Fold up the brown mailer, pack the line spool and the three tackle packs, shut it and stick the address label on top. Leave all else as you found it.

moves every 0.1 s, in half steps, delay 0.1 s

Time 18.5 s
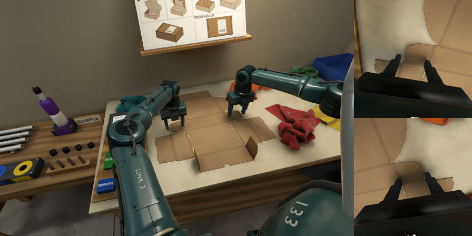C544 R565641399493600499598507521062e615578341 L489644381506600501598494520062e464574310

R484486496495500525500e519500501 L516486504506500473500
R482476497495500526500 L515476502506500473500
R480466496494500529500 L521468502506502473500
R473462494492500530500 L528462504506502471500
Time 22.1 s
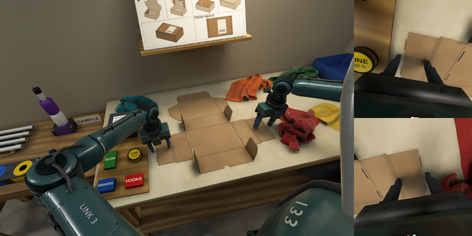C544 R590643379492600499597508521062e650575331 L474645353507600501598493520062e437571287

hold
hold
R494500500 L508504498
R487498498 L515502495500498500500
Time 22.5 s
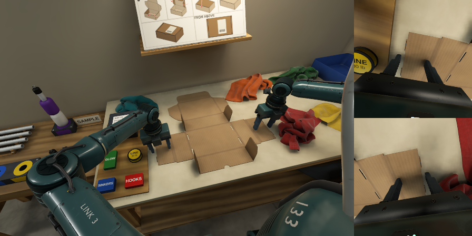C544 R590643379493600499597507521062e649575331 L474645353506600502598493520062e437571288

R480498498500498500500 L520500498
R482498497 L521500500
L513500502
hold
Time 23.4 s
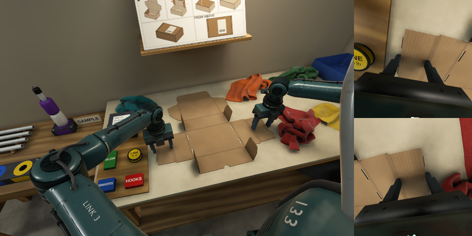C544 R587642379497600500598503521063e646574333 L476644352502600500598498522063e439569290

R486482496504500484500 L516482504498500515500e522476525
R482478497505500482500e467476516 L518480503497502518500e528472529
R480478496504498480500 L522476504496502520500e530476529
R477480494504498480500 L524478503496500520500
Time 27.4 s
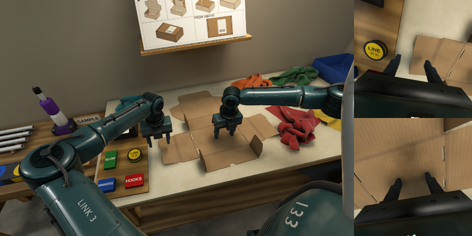C544 R546640370500600501597500522062e616572341 L475636352498600500598502522062e438565288

R567416520500494500500 L518520499502498491500e497508497
R591450525 L516524497502498491500
R612482531 L515522500502496493500
R623502532 L510520499501498496500
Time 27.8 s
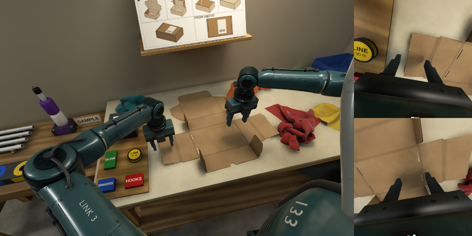C544 R562626375500600501597500525062e631567339 L478640352505600501597495524062e438567288

R621508532 L506516500501500498500
R618514531498500501500e574502469 L500514500501500498500
R607526528499500502500 L500512500
R570552518498500509500 L500510500
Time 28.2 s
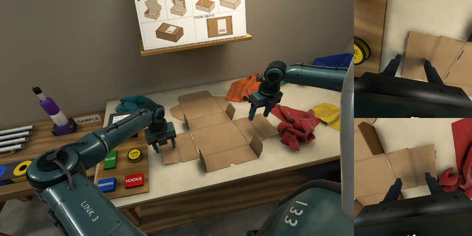C544 R587628381499600500597501525062e647568333 L479644352507600502597493524062e438570288

R530578508497500511500 L500510500
R506572500498500509500 L500512500
R502548499 L500512500
R500522500500500500500
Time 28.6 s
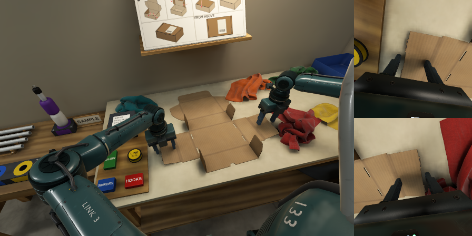C544 R594642383493600499596507525062e650575331 L479645352507600502597493525062e438570288

hold
hold
hold
R491502498 L507504502
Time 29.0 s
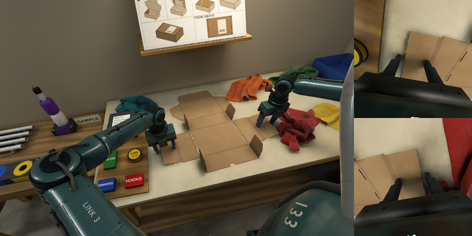C544 R594643383493600499596507525062e650575331 L479645352506600502597493525062e438570289

R485500498 L513502502
R480498496 L518502505
R484498496 L518502505
R491498497 L514502504
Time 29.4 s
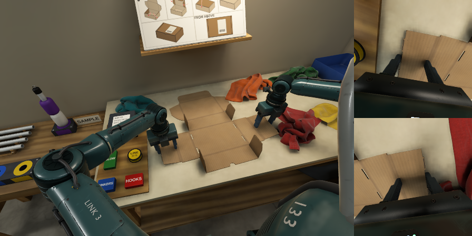C544 R591643382493600499597507525062e648575332 L481645352506600502597494525063e439570290

R493500498
hold
hold
R491496498500500500500 L509498502500500500500
R489492497501500496500 L509492502499500504500
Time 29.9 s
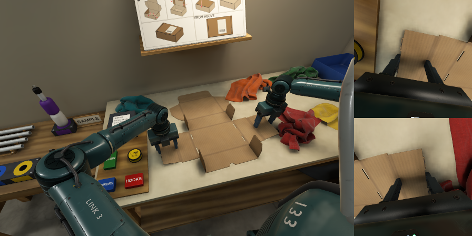C544 R591643382494600499597506525063e648575332 L481645352505600501597495525063e440570290

R489488497502500491500 L509488502498500509500
R489486497503498489500 L509486503497502511500
R486482496504498484500e478480511 L513482502496502514500
R484480496505500482500e471476515 L516478504495500518500
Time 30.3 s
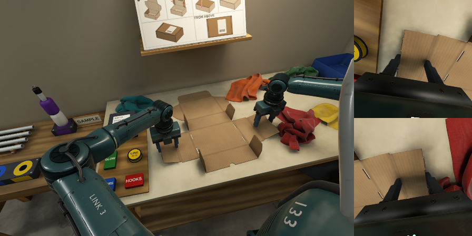C544 R591640382504600501597496525063e645572334 L482642352495600499597505524063e443567294

R484480494506500479500 L518480503496500520500
R482482495506498477500 L518482503494500523500
R479482494506498477500 L520482504494500521500
R479484494506500479500 L523484506494500521500e543478531
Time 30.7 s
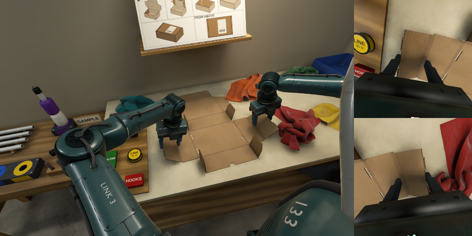C544 R588635381521598506594478525063e637568337 L484638353479598495595522524063e450564300

R477486494504500480500 L525486505494500521500
R477488494504500480500 L525488505494500521500
R477492494504500480500 L525492505496500520500
R484494496504500486500 L518494503498500513500
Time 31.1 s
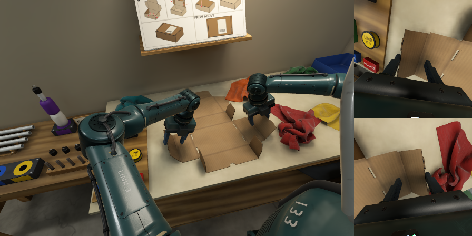C544 R584633380536593510590463523062e628566339 L488635354464593491590538523063e460561307

R511496503498500513500 L491496497504500486500
R539498511489500541500 L462498491511502459500
R552496513486500550500 L446496487513500448500
R541492511489500545500e582508467 L451496490513500454500
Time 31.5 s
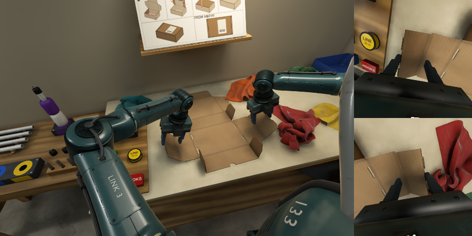C544 R590632382516599504595483525062e641568335 L483634352484599496596517524062e447562297

R484474496493500531500e529494487 L469496495508500472500
R423458481495500518500e480486508 L489498497
R382468471e441488524 L498502499499500498500
R377488468e419496531 L500502500
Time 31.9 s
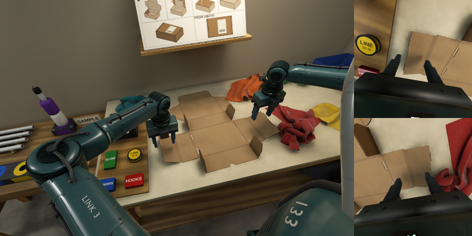C544 R578626379500600500597500525062e640566336 L479634352496600500597504525062e440564291

R377502468e414500526
R382512469e414504520
R405536475 Le499498498
R432558481
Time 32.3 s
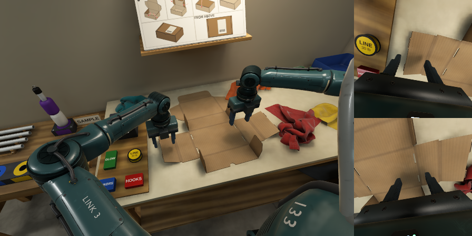C544 R555629373501600500597499525062e622567340 L479634352496600499597504525062e440564291

R459572487501500502500
R477574492
R489558499
R498540501
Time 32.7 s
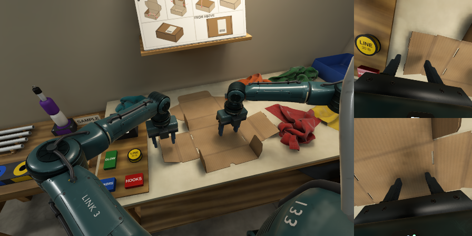C544 R548643371500600500597500525062e616575341 L479634352496600499597504525062e440563291

R501520502
hold
hold
hold
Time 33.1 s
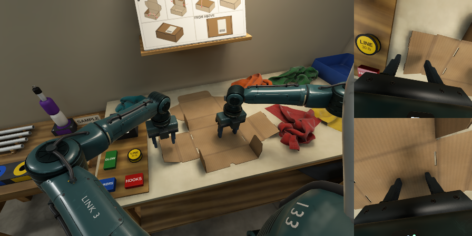C544 R548643371500600501597500525062e616575341 L479634351496600500597504525062e440563291

L502532501502500487500
L505556503506500473500
L509544503506500471500
L515508508507500475500
